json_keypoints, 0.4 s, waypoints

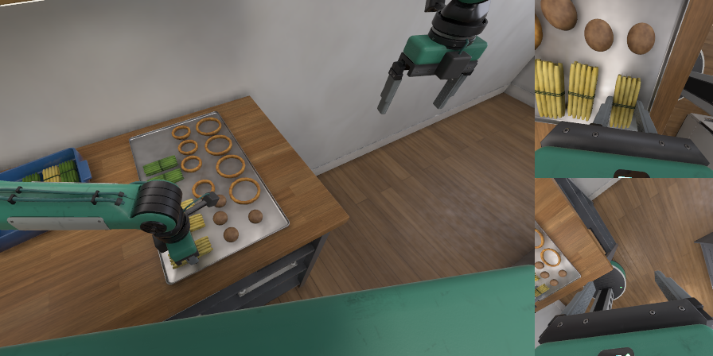R 489 -352 296, 0 0 -100, 0 -100 0, 110. L 361 145 20, -1 0 -100, -93 -36 1, 40. Base. Camera 128 -11 586, 60 -8 -80, -14 -99 0
{"right": {"points": [489.1, -351.9, 416.2, 489.0, -286.8, 296.3, 488.9, -416.8, 296.2]}, "left": {"points": [361.9, 144.7, 139.7, 333.1, 133.9, 20.0, 389.0, 155.2, 19.5]}, "base": [0.0, 0.0, 0.000]}

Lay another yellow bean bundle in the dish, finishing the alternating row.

{"right": {"points": [489.0, -351.8, 416.3, 489.0, -286.7, 296.3, 488.9, -416.7, 296.2]}, "left": {"points": [362.4, 145.2, 155.5, 335.0, 134.9, 35.7, 388.1, 155.1, 35.3]}}
